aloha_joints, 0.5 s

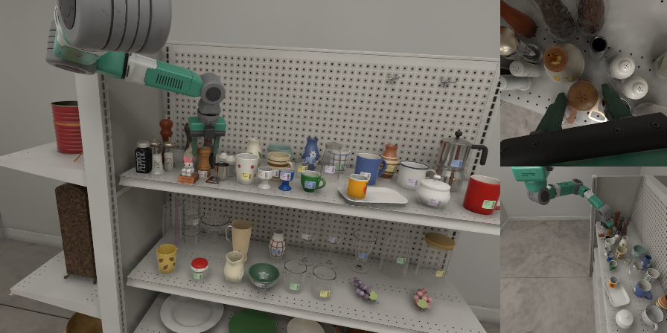R joints -53 83 105 107 122 77 90, 524 43 85, 30 17 -94, 50 -87 0, 58. Torso joints 454. Base. Camera -419 -268 358, 94 15 -31, 18 -98 6
[-0.933, 1.457, 1.837, 1.873, 2.124, 1.340, 1.565, 0.52, 0.454, 0.000, 0.000, 0.000]

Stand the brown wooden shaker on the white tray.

[-0.931, 1.458, 1.837, 1.870, 2.119, 1.341, 1.568, 0.31, 0.454, 0.000, 0.000, 0.000]
